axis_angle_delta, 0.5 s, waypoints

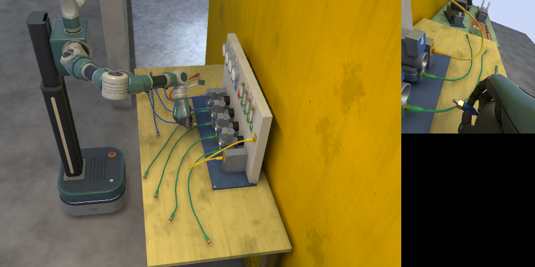R 552 -410 117, 28 -7 -96, -25 -97 0, 1, tips 19 35 105, 19 57 107, 7 45 62, -10 43 56, -22 42 51. Base. Camera 348 -1707 1295, 14 72 -68, 99 -15 5

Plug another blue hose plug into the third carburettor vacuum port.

position: 5.8 -1.3 1.3; rotation: 0.01 0.05 1.00 14.4; gripper: 0.0; thumb: 0.2 2.0 -1.1; index: 0.4 -1.8 -1.1; middle: 0.0 0.0 0.0; ring: 0.0 0.0 -0.1; little: 0.0 0.0 0.0
base: 0.0 0.0 0.0
